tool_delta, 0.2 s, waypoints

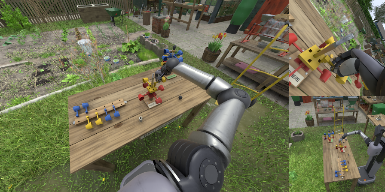R 100 461 526, 7 100 -1, -48 4 87, 1, tips 12 31 104, 20 45 105, 5 45 105, -8 36 47. Base. Head -33 50. Camera 646, 0 77 64, 100 0 0

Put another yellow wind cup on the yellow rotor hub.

R502500503502495503499t502513495i498492497m500494497r500500500 B500500500 E501500
